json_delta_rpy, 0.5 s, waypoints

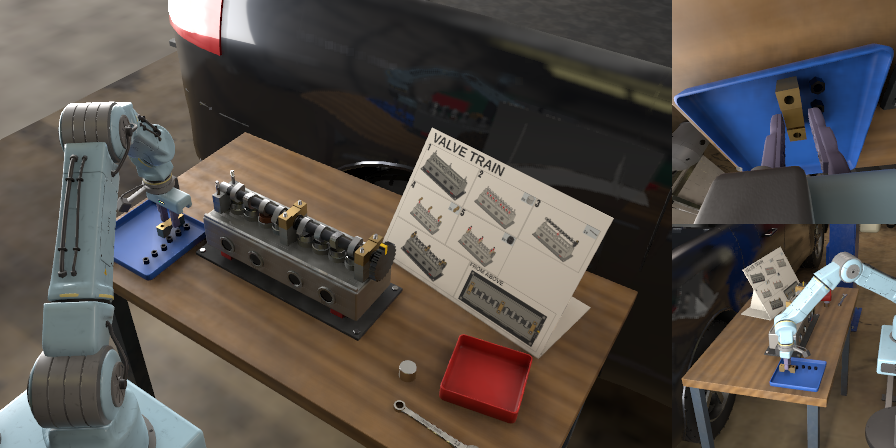R 544 354 37, 0 0 -100, 0 -100 0, 25. Base. Camera -224 -666 1030, 63 44 -64, 57 -82 0

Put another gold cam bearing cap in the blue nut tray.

{"arm": {"position": {"x": 3.2, "y": -14.6, "z": 104.9}, "rotation": {"roll": 0.0, "pitch": -0.1, "yaw": -5.7}}, "base": {"forward": 0.0, "left": -0.4, "turn_left": 0.0}}
